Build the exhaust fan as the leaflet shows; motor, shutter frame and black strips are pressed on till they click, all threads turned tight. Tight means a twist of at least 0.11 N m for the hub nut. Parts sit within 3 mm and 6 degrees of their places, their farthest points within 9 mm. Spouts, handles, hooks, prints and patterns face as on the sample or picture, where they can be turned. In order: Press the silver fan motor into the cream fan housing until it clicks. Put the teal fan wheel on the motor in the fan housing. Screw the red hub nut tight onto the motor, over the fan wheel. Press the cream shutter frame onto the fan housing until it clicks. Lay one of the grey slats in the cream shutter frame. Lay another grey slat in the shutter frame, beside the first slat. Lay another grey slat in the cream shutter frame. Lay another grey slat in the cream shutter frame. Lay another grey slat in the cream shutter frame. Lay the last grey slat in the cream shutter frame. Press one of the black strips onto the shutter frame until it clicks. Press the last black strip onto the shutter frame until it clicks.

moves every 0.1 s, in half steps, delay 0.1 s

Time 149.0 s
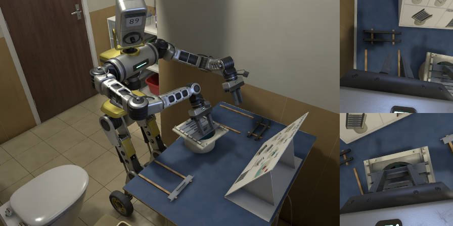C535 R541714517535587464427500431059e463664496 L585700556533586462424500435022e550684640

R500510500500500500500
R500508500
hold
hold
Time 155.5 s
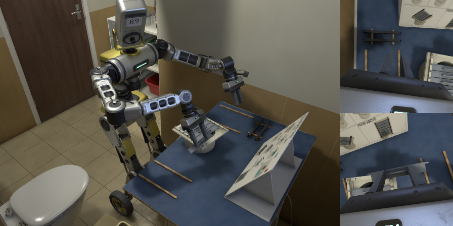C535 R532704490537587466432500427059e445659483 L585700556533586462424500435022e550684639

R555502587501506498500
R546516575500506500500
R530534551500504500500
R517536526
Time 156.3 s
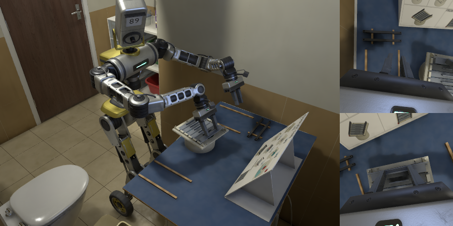C535 R546711512534587464427500432059e464662497 L585700556533586462424500435022e550684640

hold
hold
hold
R500506500
R500510500
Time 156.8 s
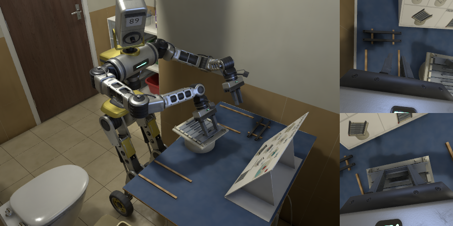C535 R546712512535587464427500431059e464662497 L585700556533586462424500435022e550684640

R502512501
R502512501501498503500
R500512500
R500512500500500500500
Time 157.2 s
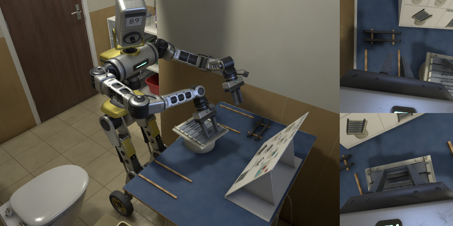C535 R546714512534587464427500431059e464663497 L585700556533586462424500435022e550684640

hold
hold
R498504499
hold
R498504499500500500513
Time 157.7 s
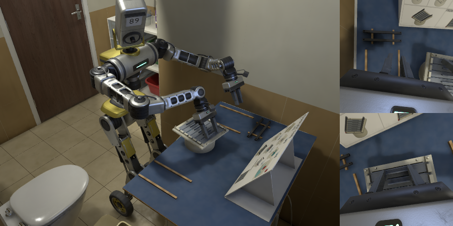C535 R546715512534587464428500431059e464664497 L585700556533586462424500435022e550684640

hold
hold
hold
R500498500
R500486500
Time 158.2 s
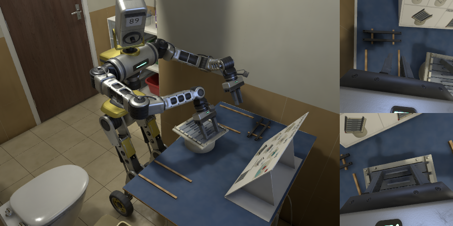C535 R546716512534587464428500431072e464664497 L585700556533586462424500435022e550684640

R501470498
R500462500
R502466501
R502478501
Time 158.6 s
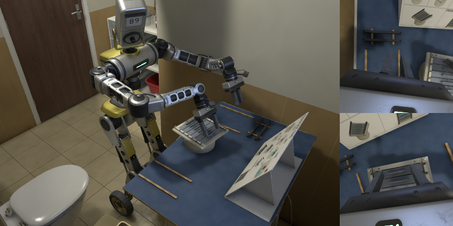C535 R546709512534587464428500431072e464661497 L585700556533586462424500435022e550684640

hold
hold
hold
B500500497
B500500489
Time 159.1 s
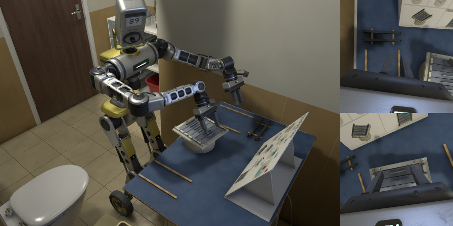C535 R546708512534587464427500431072e464660497 L585700556533586462424500435022e550684640

B500500477
R498500496 L499500497 B500500464
B500500453
L499500497 B500500444
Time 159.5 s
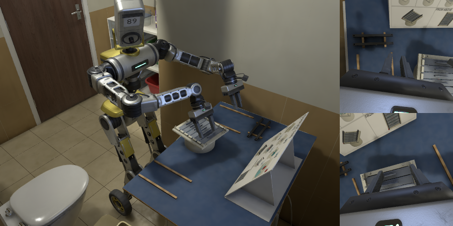C535 R538708503531587461422500437072e457660495 L581700544529586459419500441022e552684632

L498500499 B500500436
L498500499 B500500430
R498500499 B500500426
L498500499 B500500424
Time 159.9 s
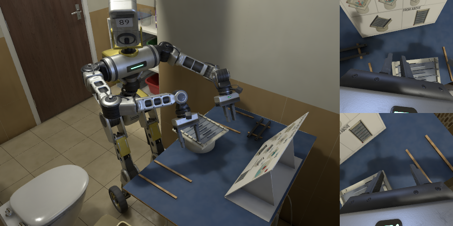C535 R516708484523587456411500454072e436660493 L566700516521587454409500459022e555684609

B500500424
B500500427
B500500432
B500500439
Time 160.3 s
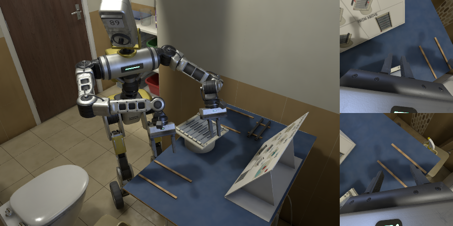C535 R487708469512587452403500476072e411660496 L543700488510587451402500480022e554684582

B500500447
R502500501 L502500501 B500500457
B500500468
L503500502 B500500480
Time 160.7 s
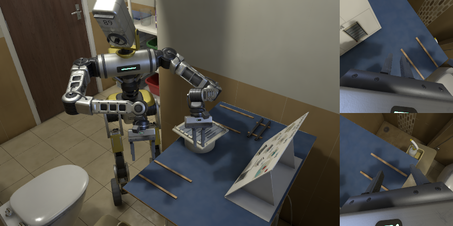C535 R466708463505587451400500490072e394660501 L525700473502587450400500495022e549684563

R502500501
R504500500
L502500501
R500500500
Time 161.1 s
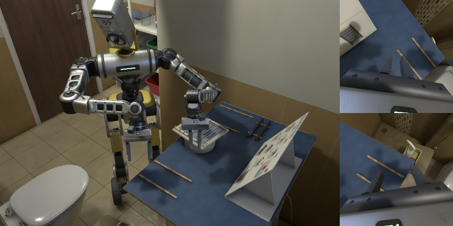C535 R464708463504587450400500493072e391660503 L522700472501586450400500498022e548684559

hold
hold
hold
L514500511500490500504
L530502523501478503500
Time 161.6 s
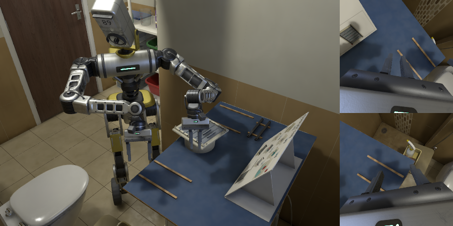C535 R464708463504587450400500493072e391660503 L523700472501586450400500497022e548684559

L543504533502470504500
L547504538502466504500
L550502542501462503500
L550502542501462503500
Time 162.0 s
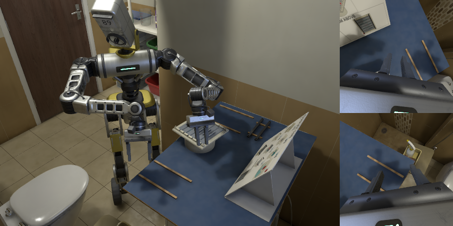C535 R464708463504587450400500493072e391660503 L531701478509587452403498477026e551684564

L551504540502464504500
L551504540501464505500
L550504542501462505500
L549504543502462504500
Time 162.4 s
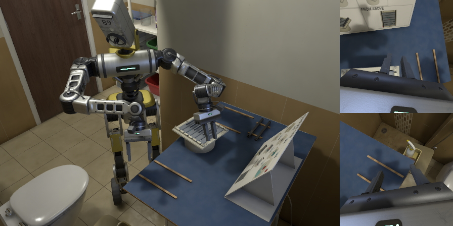C535 R464708463504587450400500493072e391660503 L543701489521588457415495448026e555684572

L550504542502464504500
L550504542502464504500
L549504543502464504500
L549504543501464503500
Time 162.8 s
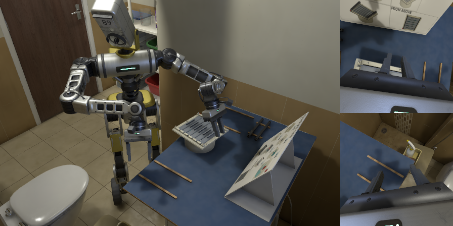C535 R464708463504587450400500493072e391660503 L554702498529589466433493426026e559683578

L549504543501462503500e515484530
L547502542502462504500e516478528
L547502542502464504500
L549504543502464504500
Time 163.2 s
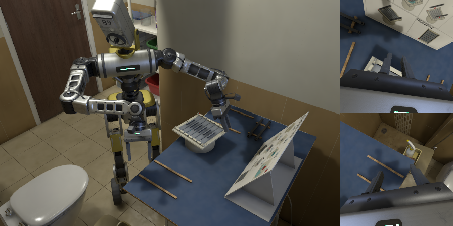C535 R464708463504587450400500493072e391660503 L564703507535590475457492410026e562680585

L549504543502462504500
L547504542502462504500
L547504542502464504500
L546502544502464504500
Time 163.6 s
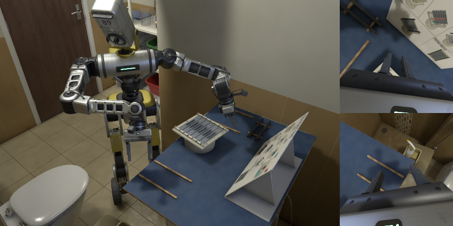C535 R464708463504587450400500493072e391660503 L575704517538592487484493402026e564678591

L546502544501464503500
L546504544501464503500
L546504544502462504500
L544504543501462505500
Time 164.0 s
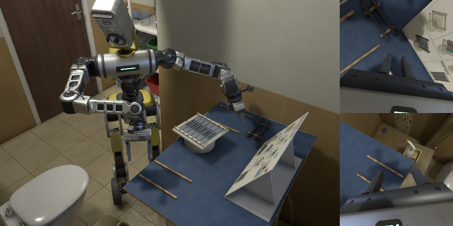C535 R464708463504587450400500493072e391660503 L584704526537593497508493401026e565675596

L545506541501464505500
L544510543502464504500
L546516544501464503500
L544524543501464503500
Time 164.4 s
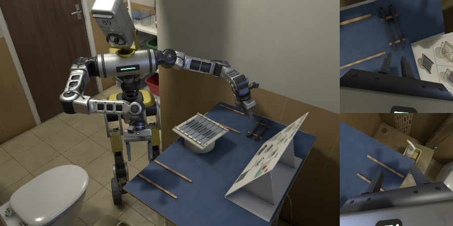C535 R464708463504587450400500493072e391660503 L594706535533594508536495407026e566673600

L544536543502464504500
L543546540502464504500
L545560541502462504500
L542572542501464503500
